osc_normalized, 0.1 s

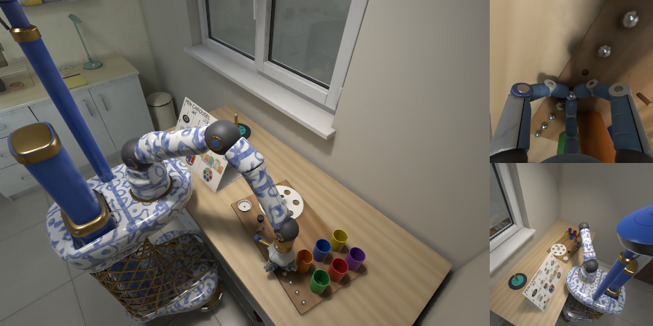R 290 -480 758, 1 0 -100, 99 -12 1, 11, tips 0 -13 131, 11 6 131, -12 7 132. Base. Camera -57 -713 1675, 45 56 -70, 78 -62 0

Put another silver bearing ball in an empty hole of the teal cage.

[0.003, 0.012, 0.081, 0.000, 0.000, 0.000, 1.00, 0.000, 0.000, 0.000, 0.000, 0.000, 0.000, 0.000, 0.000, 0.000, 0.000, 0.000, 0.000]
